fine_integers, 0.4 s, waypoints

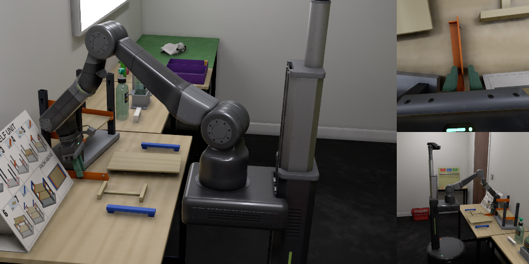R 567 -221 808, -25 0 -97, 0 100 0, 20. Base. Camera 36 1462 1669, 7 -92 -37, -100 -8 3
56670,-22111,80802,-59,-28847,-28,2017,0,0,0

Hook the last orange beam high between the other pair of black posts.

56645,-22089,80789,-57,-28861,-19,17,0,-7,1
